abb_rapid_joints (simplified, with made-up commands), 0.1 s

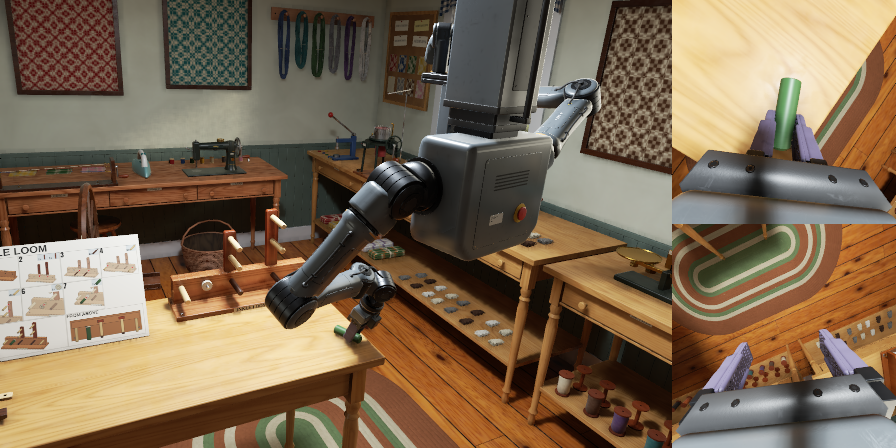R joints 7 123 -5 111 -70 31 -131, 383 -508 430, 14 5 -99, 91 -41 10, 94. L joints 19 40 -77 122 -35 -86 -52, 275 119 21, 41 9 -91, 24 -97 1, 26. Torso joints 739. Base. Camera -722 1050 836, 72 -61 -33, -63 -78 6
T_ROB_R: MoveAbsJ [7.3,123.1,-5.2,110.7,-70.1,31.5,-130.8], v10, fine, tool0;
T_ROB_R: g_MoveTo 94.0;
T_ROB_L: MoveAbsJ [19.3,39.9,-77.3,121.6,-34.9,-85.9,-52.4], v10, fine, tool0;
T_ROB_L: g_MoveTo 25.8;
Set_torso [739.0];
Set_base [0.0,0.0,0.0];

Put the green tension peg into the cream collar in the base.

T_ROB_R: MoveAbsJ [7.3,123.1,-5.2,110.7,-70.2,31.5,-130.8], v10, fine, tool0;
T_ROB_L: MoveAbsJ [11.2,39.9,-65.3,125.0,-39.5,-87.3,-57.4], v500, fine, tool0;
T_ROB_L: g_MoveTo 0.0;
